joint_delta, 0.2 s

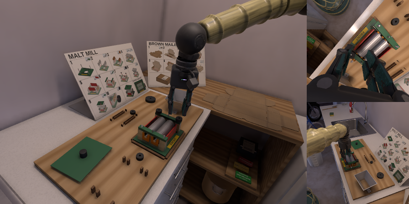R joints 136 39 47 113 -60 -69 120, 668 -172 1065, 0 0 -100, 91 41 0, 36. Torso joints 612. Base. Camera 519 312 1363, 40 -77 -50, -86 -50 9

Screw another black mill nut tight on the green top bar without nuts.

R464493544489484483292500 B500500500
